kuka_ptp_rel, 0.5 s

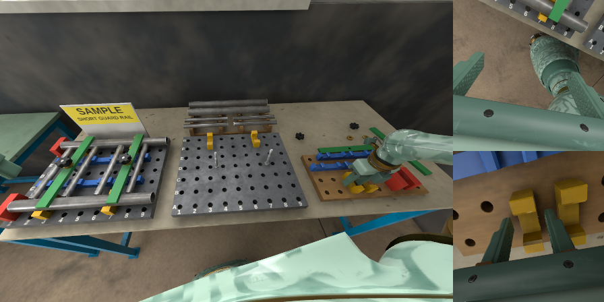R joints 64 102 -91 111 102 -66 40, 276 -539 22, 1 0 -100, -19 -98 0, 42. L joints 169 66 -141 123 -97 114 -172, 348 332 327, 0 -1 -100, 0 -100 1, 110. Torso joints 335. Base. Head -15 51. Camera 141 -20 524, 61 -16 -77, -26 -97 0

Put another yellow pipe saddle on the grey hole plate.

R: PTP_REL {A1 -0.49, A2 -0.66, A3 -0.55, A4 -0.61, A5 -0.71, A6 1.15, A7 0.34}
R: GRIP(1.9)
